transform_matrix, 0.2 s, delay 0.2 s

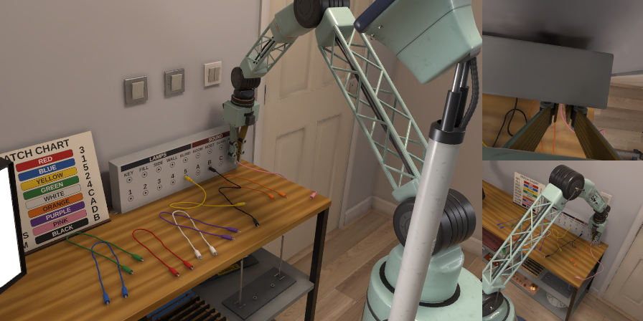R 894 -195 66, 12 0 -99, -1 -100 0, 12. Camera -284 1011 849, 62 -66 -43, -71 -70 4
matrix: 0.993 -0.008 0.116 0.894 -0.008 -1.000 0.001 -0.195 0.116 -0.002 -0.993 0.066; gripper: 0.012

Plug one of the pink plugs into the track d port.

matrix: 0.992 -0.009 0.126 0.905 -0.009 -1.000 -0.001 -0.195 0.126 -0.001 -0.992 0.066; gripper: 0.006
